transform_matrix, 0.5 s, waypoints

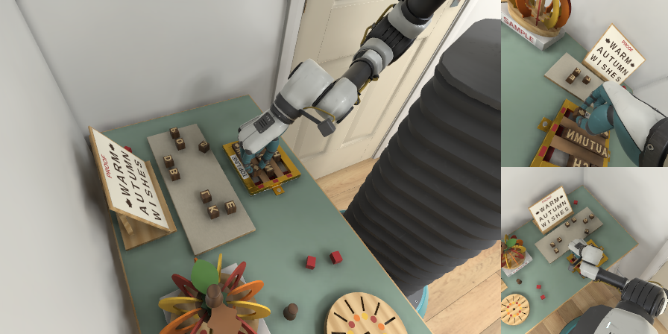R 349 -349 59, 1 0 -100, 94 -35 1, 7, tips 15 32 124, 16 61 125, 6 45 63, -10 43 56, -22 42 51. Base. Camera 707 -90 597, -50 -38 -78, -68 73 8
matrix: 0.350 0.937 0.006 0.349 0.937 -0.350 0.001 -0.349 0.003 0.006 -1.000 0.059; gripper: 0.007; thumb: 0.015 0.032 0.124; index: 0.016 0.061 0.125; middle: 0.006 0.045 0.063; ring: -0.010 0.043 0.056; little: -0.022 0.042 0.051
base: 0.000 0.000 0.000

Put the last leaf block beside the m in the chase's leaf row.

matrix: 0.350 0.937 0.012 0.346 0.937 -0.350 -0.006 -0.349 -0.001 0.013 -1.000 0.049; gripper: 0.000; thumb: 0.017 0.044 0.121; index: 0.017 0.049 0.121
